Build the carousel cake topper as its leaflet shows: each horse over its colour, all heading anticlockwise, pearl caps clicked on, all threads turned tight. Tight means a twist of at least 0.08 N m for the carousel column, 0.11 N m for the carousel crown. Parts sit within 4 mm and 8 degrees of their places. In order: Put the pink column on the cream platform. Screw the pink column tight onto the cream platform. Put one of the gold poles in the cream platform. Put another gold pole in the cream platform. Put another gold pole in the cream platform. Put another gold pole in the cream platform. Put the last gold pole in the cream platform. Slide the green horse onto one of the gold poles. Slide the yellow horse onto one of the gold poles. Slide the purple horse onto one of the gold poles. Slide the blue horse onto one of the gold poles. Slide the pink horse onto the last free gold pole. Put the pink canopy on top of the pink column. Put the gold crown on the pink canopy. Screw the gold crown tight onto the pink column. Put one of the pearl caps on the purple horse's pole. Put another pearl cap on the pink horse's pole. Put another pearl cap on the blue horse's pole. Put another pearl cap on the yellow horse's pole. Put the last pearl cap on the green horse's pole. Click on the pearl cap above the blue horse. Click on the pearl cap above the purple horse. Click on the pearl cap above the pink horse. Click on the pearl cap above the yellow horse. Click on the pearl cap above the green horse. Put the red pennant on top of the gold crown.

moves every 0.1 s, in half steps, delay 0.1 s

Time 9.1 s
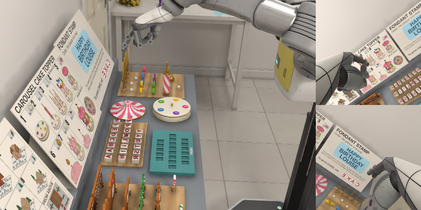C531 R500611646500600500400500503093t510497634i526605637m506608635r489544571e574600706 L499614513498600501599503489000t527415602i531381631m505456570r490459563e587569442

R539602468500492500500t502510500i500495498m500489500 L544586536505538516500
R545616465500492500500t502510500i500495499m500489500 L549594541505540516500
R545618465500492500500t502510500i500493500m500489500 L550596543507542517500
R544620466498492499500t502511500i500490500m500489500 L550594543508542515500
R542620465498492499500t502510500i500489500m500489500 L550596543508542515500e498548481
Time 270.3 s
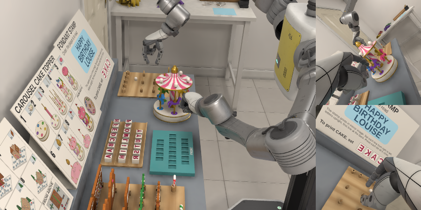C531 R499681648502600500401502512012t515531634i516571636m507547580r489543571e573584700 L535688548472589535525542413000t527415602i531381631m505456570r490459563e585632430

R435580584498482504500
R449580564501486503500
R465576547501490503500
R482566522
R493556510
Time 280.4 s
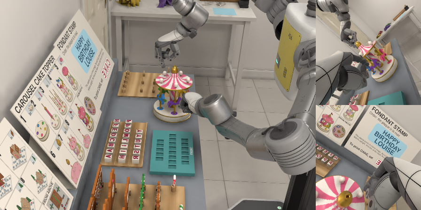C531 R515665607500600500401500513000t523549587i518555635m507547581r489543574e562571678 L534688548472589535525542413000t527415602i531381631m505456570r490459563e584632430

R501480480502514514500
R498488463502524523500
R497496449502530532500
R496500442502534535500
R498504447503532533500
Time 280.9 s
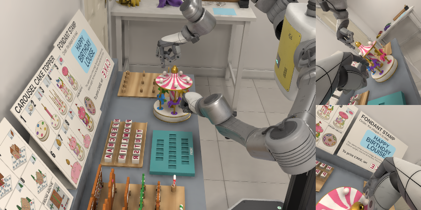C531 R514662598479598502408480533000t523548587i519551634m506547580r489544572e553570660 L534688548472589535525542413000t527415602i531381631m505456570r490459563e584632430

R499510457502526528500e461518391
R502520474502518519500
R502530492
R502534501
R503530504
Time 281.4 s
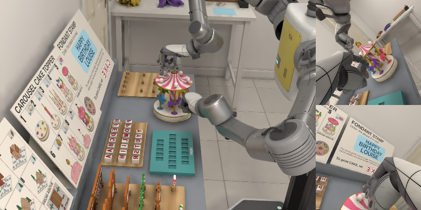C531 R513668591467594507417468545000t523548587i519551634m506547580r489544572e547575643 L534688548472589535525542413000t527415602i531381631m505456570r490459563e584632430

R504520502
R504518502
R504518502i499501500
hold
Ri500499500
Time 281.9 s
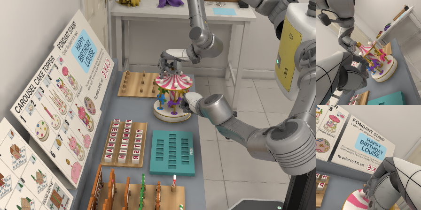C531 R513670591466594507417467545000t523548587i518552635m506547580r489544572e546577642 L535688548472589535525542413000t527415602i531381631m505456570r490459563e584632430

Ri499502501
hold
R503508504i500499500
R503488504i500498499
R506470501501504498500
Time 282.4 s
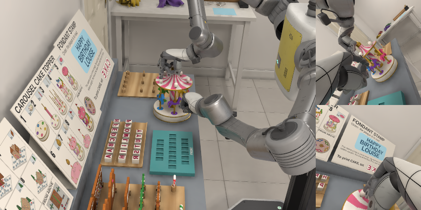C531 R513670591466594507417467545000t523548587i518553635m506547580r489544572e546577642 L535688548472589535525542413000t527415602i531381631m505456570r490459563e584632430

R518466491500516500500i500498499
R539472477500530500500i500499500
R557486464500546500500i500501501e495498403
R562498457500552500500i500501500e504488377
R552510464502546501500e511488386
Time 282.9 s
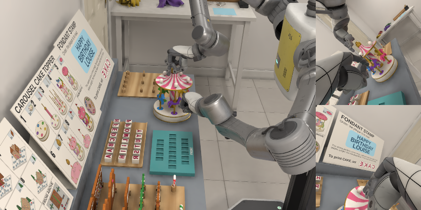C531 R522664585470594516433467567000t523548587i519551634m506547580r489544572e547573626 L534688548472589535525542413000t527415602i531381631m505456570r490459563e584632430

R535518475501532498500e509498417
R518524491501516498500e506504449
R507526504e501508471
R504526505e497514485
R502520501e495516488
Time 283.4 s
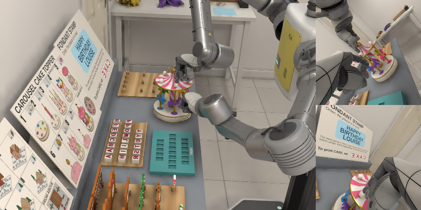C531 R527670582472594521444467575000t522547587i519549634m506547580r489544572e549573613 L534688549472589535524542413000t527415602i531381631m505456570r490459563e584632430

R502518501
hold
Ri499503501
hold
R503508504
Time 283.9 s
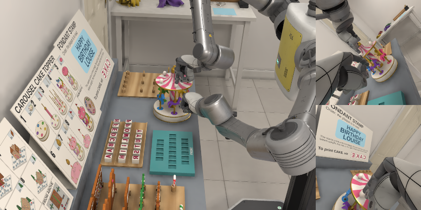C531 R527670582472594521444466576000t522547587i519550634m506547580r489544572e548574613 L535688548472589535525542413000t527415602i531381631m505456570r490459563e584632430

R504488505i499503501
R512474513499492497500
R532472530500476500500
R553482545499462502500i500499500
R564494555500454500500
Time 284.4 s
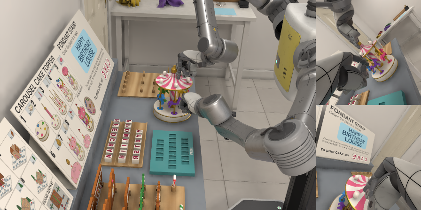C531 R532666587470594516433467566000t523548587i518553635m506547580r489544572e551567619 L534688548472589535525542413000t527415602i531381631m505456570r490459563e584632430

R558504550500458500500
R534516531500476500500
R512526511501492498500
R502528501
R502524501
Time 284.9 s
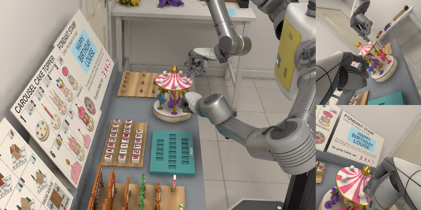C531 R539670593467594510421467552000t523548587i518552635m506547580r489544572e551567622 L534688548472589535525542413000t527415602i531381631m505456570r490459563e584632430

Ri500499500
hold
hold
hold
R498492504
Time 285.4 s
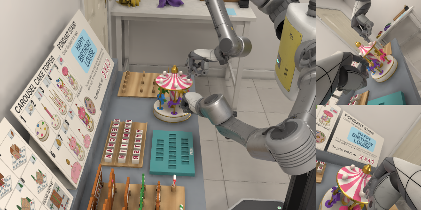C531 R540670593467594510421467552000t523548587i519551634m506547580r489544572e550567622 L535688548472589535525542413000t527415602i531381631m505456570r490459563e584632430

R497474510
R487472534
R482482558i500501500
R477494571
R478502570e508492564
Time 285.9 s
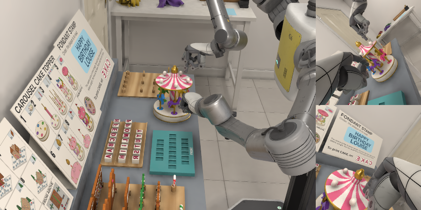C531 R535666603468594510421468552000t522548587i519550634m506547580r489544572e553562634 L535688548472589535525542413000t527415602i531381631m505456570r490459563e584632430

R485514546
R495522520
R501526503
R503522499
R504518502
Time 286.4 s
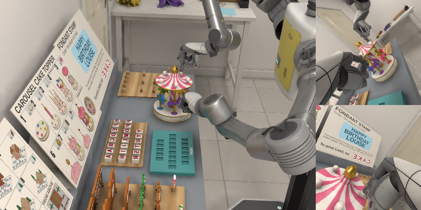C531 R533670608468594510421467552000t522547587i519549634m506547580r489544572e552564638 L534688548472589535525542413000t527415602i531381631m505456570r490459563e584632430

Ri499502501
Ri499503501
hold
hold
R501502503
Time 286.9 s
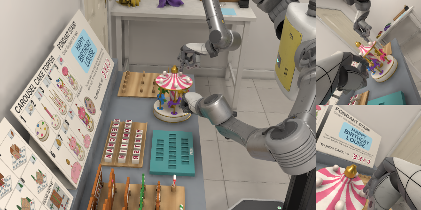C531 R533670608467594510421467552000t522548587i519551634m506547580r489544572e551565638 L535688548472589535525542413000t527415602i531381631m505456570r490459563e584632430

R499482502500498500500
R487474503500488500500
R470476502500476500500
R452486502500460500500i500501500
R436494503498450499500
